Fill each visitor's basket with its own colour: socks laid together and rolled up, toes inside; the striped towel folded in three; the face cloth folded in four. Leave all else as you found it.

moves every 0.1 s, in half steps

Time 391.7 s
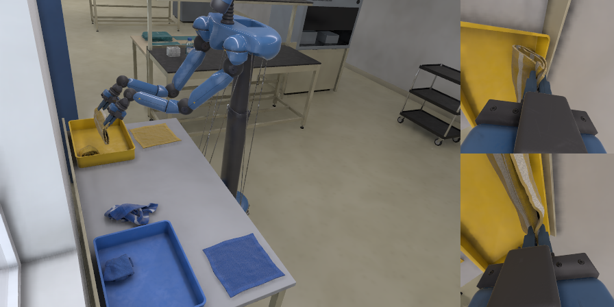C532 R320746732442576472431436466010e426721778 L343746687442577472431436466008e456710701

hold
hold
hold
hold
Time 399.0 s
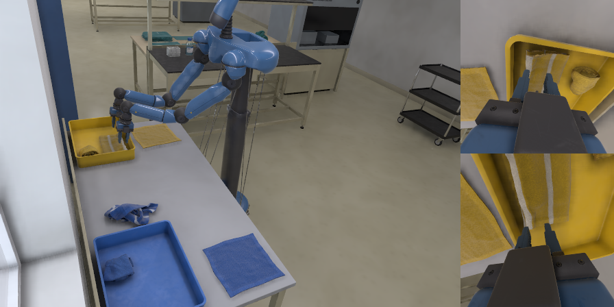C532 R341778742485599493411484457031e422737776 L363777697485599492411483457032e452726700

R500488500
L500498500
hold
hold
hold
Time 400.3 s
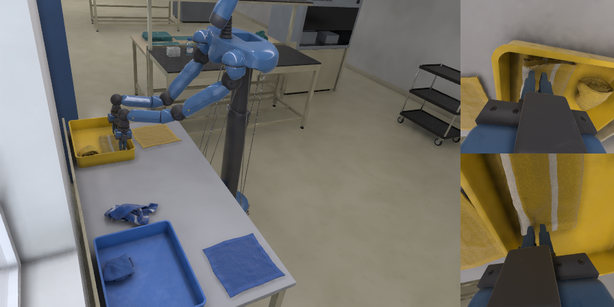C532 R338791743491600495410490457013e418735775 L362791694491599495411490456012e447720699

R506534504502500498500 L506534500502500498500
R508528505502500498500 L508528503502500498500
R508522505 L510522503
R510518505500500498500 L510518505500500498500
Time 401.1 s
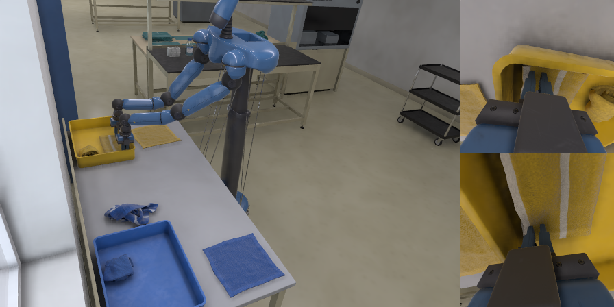C532 R341799745494600497410493456013e419736776 L365798696493600497411492456012e446719699

R502500500
hold
hold
R500494500 L502498498
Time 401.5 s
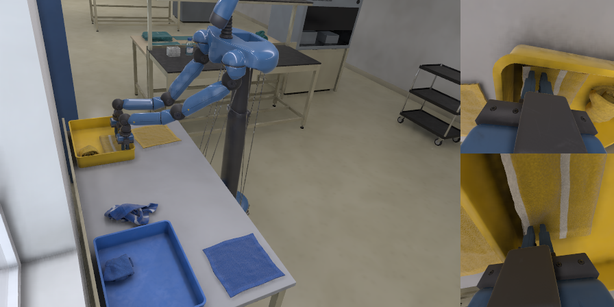C532 R342799745494600497410493456013e420736776 L365798696494600497410493456012e446719699

R498484498500500502500 L500490498500500502500
R496472498500500504500 L500476498498500504500
R498462498498500504505 L498462498498500504505
R500454500498500506500 L498452500496500506500
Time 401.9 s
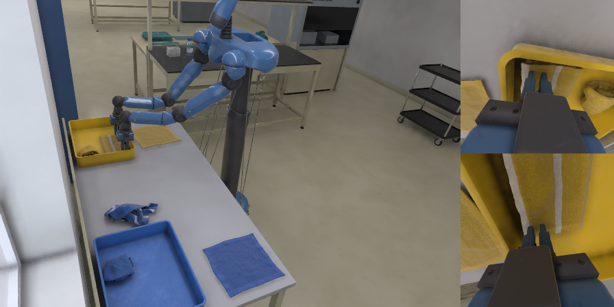C532 R341792745491600496411490456013e421737776 L365792695491599495411490456013e449723699

R502448502495500508513 L500446500495500510513
R504440502495500510500 L504440502495500510500
R504436502495500512506 L506436502495500510505
R506444502495500510500 L506444504495500510500
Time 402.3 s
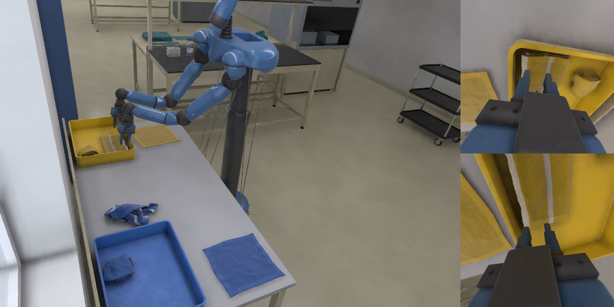C532 R342779745483598492412481457030e424739778 L366779696483598492412481457030e454728700

R504458502 L506460502
R502478500500500502500 L504478502498500502500
R500494500
hold
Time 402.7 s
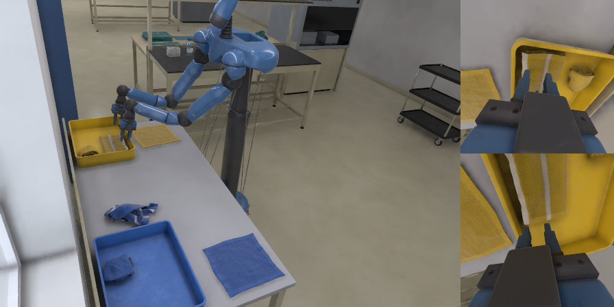C532 R342775745482598491412480457030e425740778 L366775696482598490412479457030e456730701

hold
R507500517500500500503 L509500513
R516498533500498500505 L520500530502498500504
R526500552500496500500 L533500546502496500500
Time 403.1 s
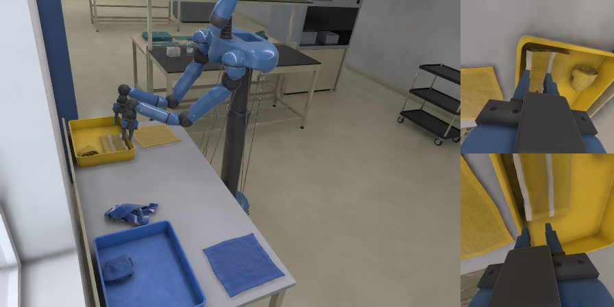C532 R344775750482598491412480456035e426741780 L369775700482598491413479456030e458731702

R530500562500496498505 L542502559500496498508
R529504564502496498500 L542504559500496498500
R528504558502496498500 L538504553502496498510
R527506548502496496500 L535506547502496498500
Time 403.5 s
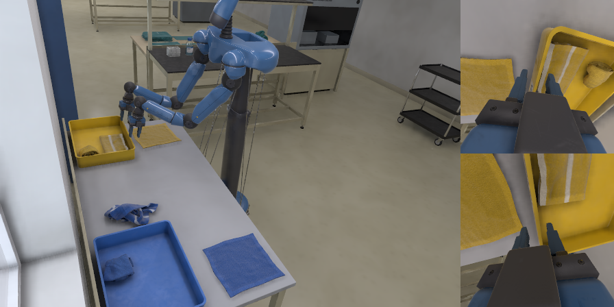C532 R351776764483598492414481453039e433745786 L378776713483598491414481453040e464736707

R523508540502496496504 L533510541502496496500
R523516536504496494500 L531516536505496492500
R524522534505496490500 L529520536507496490503
R520528534505496490500 L530528534505496490500
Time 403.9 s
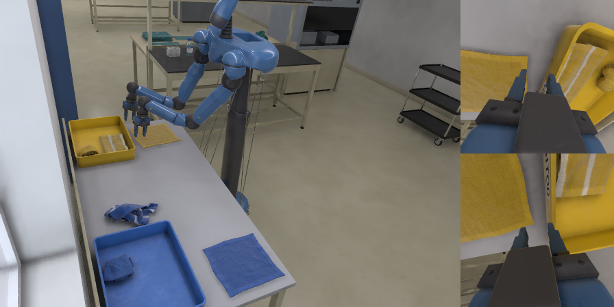C532 R355779771488599494414486451043e436747789 L384779720487599493414486450043e467738709

R518532529505496490503 L528534530505496490500
R518538523507498490500 L524538526505496490500
R517540519505498490500 L522540522505496490500
R511534513505498492500 L517536517505498492500
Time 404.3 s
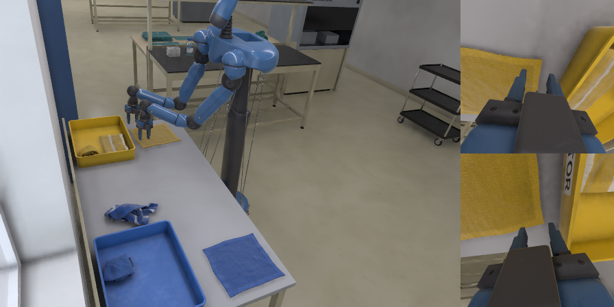C532 R359788777496600497415495448046e438748791 L390788727496600497415495447043e469739711

R508524507502498496500 L511526511502498496503
R504512502 L506512504502500498500
R502504502
L500498500500500500500
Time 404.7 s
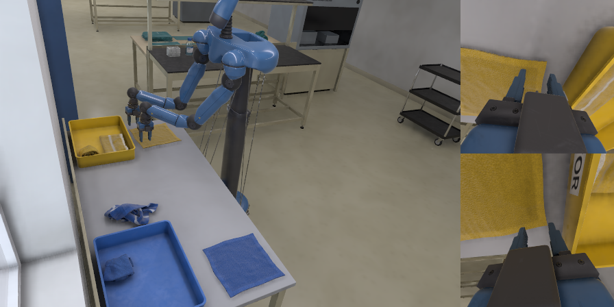C532 R360790777497600498415496447046e439748791 L391791728497600498415496447046e470740711

hold
L500500500
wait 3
R500504500502500498500 L502504498
R500512500 L502512498500500498500
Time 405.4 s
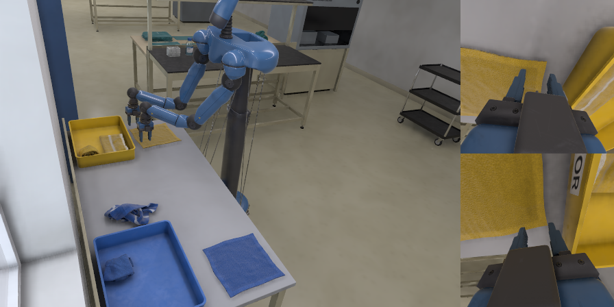C532 R360791777497600498415497448046e439748791 L390791728497600498415496447046e470740711

R498520500 L502520498502500498500
R498524500500500498500 L502524498502500498497
R500526500502500496500 L504526496
R500526500 L502524496502500498500
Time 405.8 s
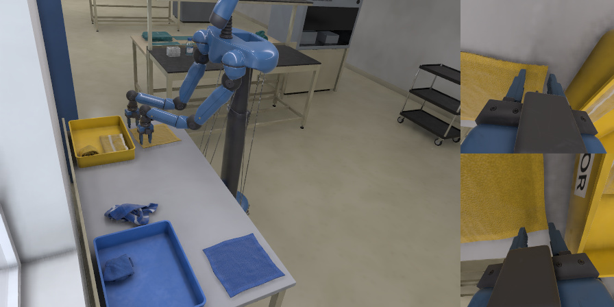C532 R360796777500600500415499448046e438748791 L391796727499600499415498447046e470740710

R498520498 L504522498
R500514500500500498500 L502514498500500498500
R500506500
L498500500
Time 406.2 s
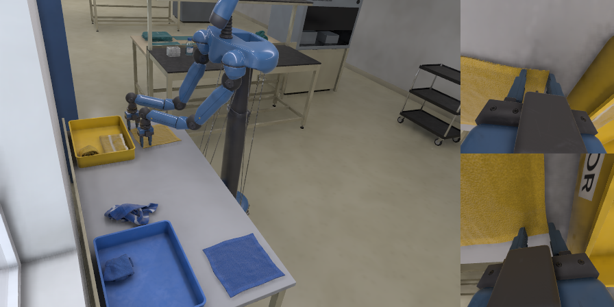C532 R359799777501600500415501447046e438748791 L392800727500600499415500447043e469740710

L500500500
hold
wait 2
R500510500 L500510500
R500518500 L500518500
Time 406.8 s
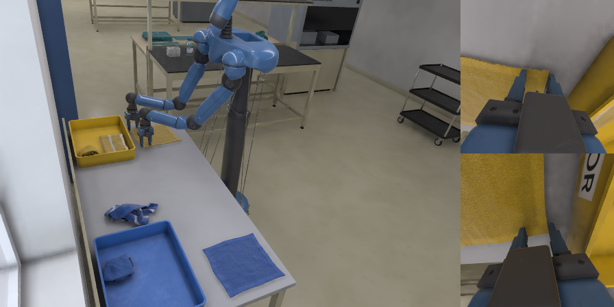C532 R359800777501600500415501447046e438748791 L391801727500600499415500447043e469740710

R500518500 L500516500
R500510500 L500510500
R502504500500500500497
hold
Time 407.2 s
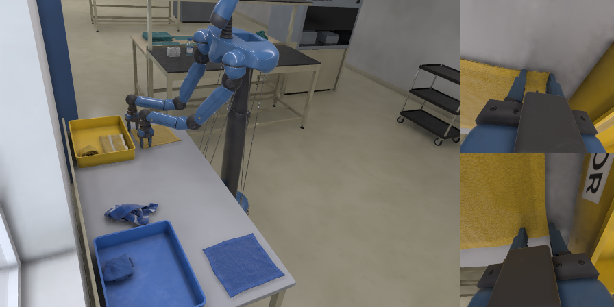C532 R359802777500600500415500447045e438748791 L391802727500600499415500447043e469739710

R500504500500500500490 L500506500500500500493
R500504500500500500490
L502504500
L502504500500500500504
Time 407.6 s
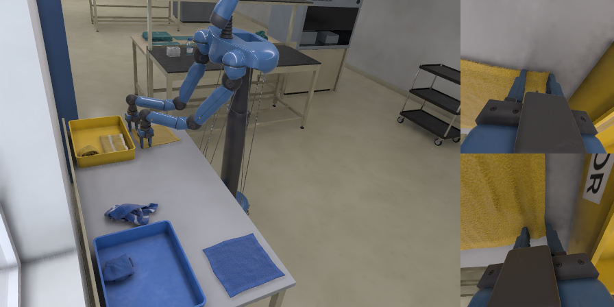C532 R360802777500600500415500447036e438748791 L391802727500600499415500447043e469740710

hold
hold
R502502502500500500495 L500506500500500500494
L502506502
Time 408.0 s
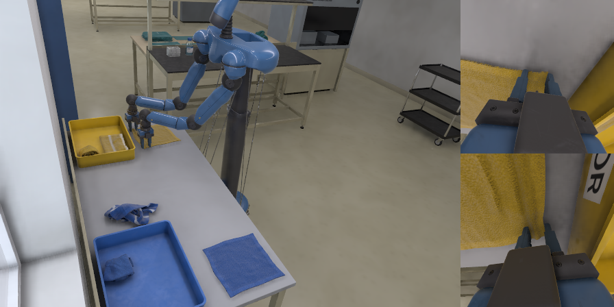C532 R360802777500600500415500447031e438748791 L392803727500600500415500447037e469740710

R504504502500500500494 L506504502500500500490
R506504504 L508506505500500500490
R506502504500500500494 L508506505500500498490
R506502504 L506504502500500500490
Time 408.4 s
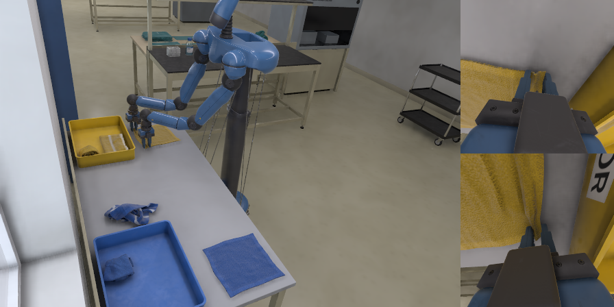C532 R361802778500600500415500447019e439749791 L393803727500600500415500447027e470740710

R506504504500500500493 L506506504500500500490
R506504504 L508506505500500500490
R506502504500500498496 L510504505
R508502505
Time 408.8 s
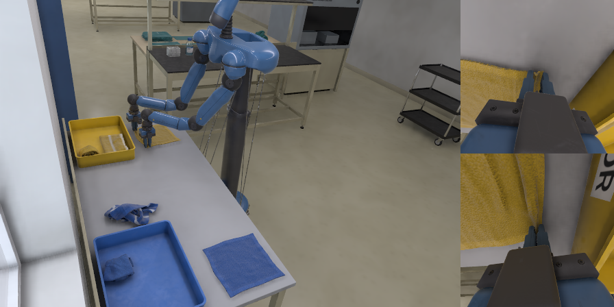C532 R362802779500600500415500447007e440749791 L394802728499600500415499447017e472741710

R506504504500500500500 L506506502498500498491
R506504502 L508506505498500498491
R506502504 L510504505500500498491
R506502504 L508504503500500500494
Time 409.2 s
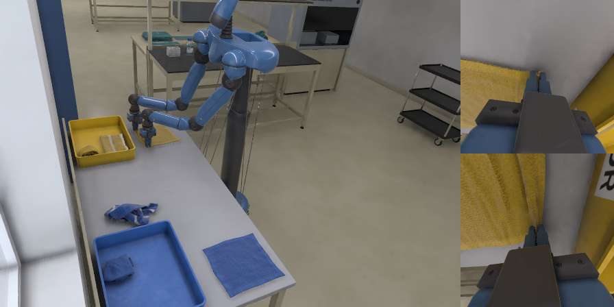C532 R363802779500600500415500447007e441749792 L395802729500600500416500446005e472741710

R506504502 L506506502
R504504502
hold
hold
R502496500500500502500 L504500502498500500490
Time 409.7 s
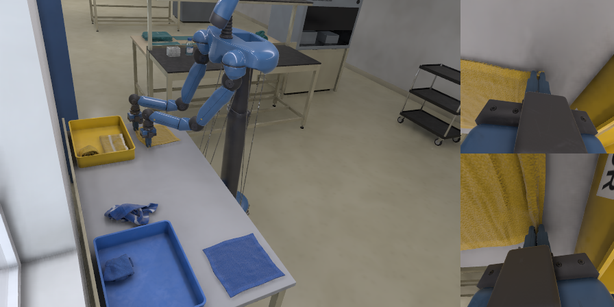C532 R363802779500600500415500447007e442750792 L395802729499600500416499446005e473742710

R504490502498500504500 L504492502498500502500
R508480503495500508500 L506482504496500506500
R514470505493500510495 L510472507493500510500
R519464509491500513500 L517464511491500513500
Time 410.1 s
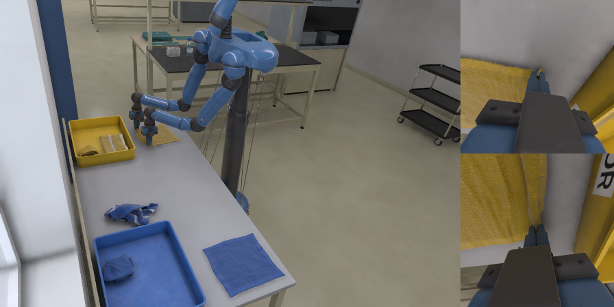C532 R365798780495600497415494448007e447751793 L396799730495600496416494447004e476744711

R523460514489500517500 L521460514489500517500
R527460516489500517500 L527460516489500519500
R529462518489500517500 L531462518489500519500
R533466520491500515500 L533466520489500515500
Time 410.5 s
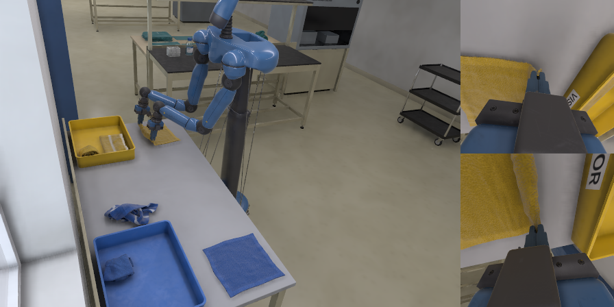C532 R371790784482598488417479449004e458754795 L402790734481598488418478448004e486748712

R535472521493500514500 L534472523491500513500
R538476523493500514500 L538476523493500512500
R540480525493500512500 L540480525493500512500
R542486525493500512500 L534488523493500510500
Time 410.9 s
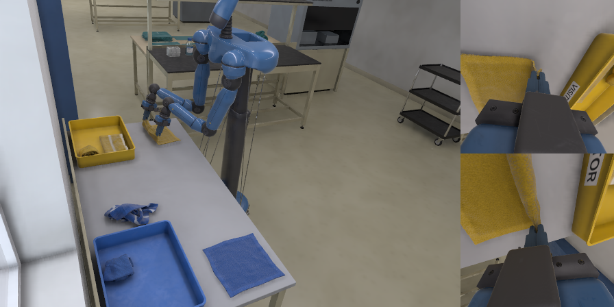C532 R379784789472595483419468450004e471754796 L410785739472594482420467449004e494750712

R538492525493500512500 L519496511496500506500
R523498516 L506500502
L500500500
hold
